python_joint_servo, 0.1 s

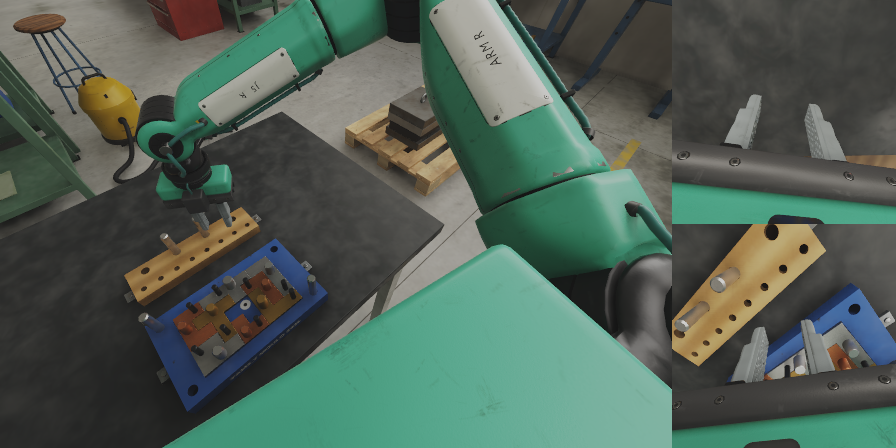R joints 111 15 -118 101 -72 65 96, 539 -8 125, 0 1 -100, -34 -94 -1, 34. L joints 88 64 -86 111 -91 92 -43, 535 349 148, 1 0 -100, -100 0 -1, 45. Torso joints 648. Base. Camera 120 -36 571, 52 -31 -79, -50 -86 0
right.servo_j([1.944, 0.263, -2.057, 1.756, -1.257, 1.140, 1.679])
right.gripper.move(0.034)
left.servo_j([1.541, 1.126, -1.506, 1.941, -1.580, 1.605, -0.754])
left.gripper.move(0.045)
torso.move(0.648)
base.move(0.000, 0.000, 0.000)

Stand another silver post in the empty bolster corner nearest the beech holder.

right.servo_j([1.898, 0.198, -2.041, 1.601, -1.242, 1.166, 1.605])
